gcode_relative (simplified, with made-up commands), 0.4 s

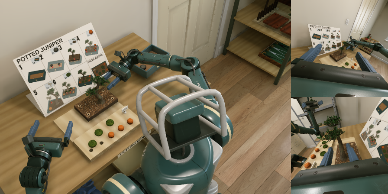R 570 -117 940, -9 98 -18, 100 9 -2, 42. L 405 229 1107, 66 -75 -7, -75 -66 4, 110. Base. Camera -284 447 1957, 48 -47 -74, -70 -72 0

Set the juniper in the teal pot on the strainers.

T1 G91 G1 X-2.6 Y40.6 Z-14.3 A0.4 B-0.4 C0.3 S41.7
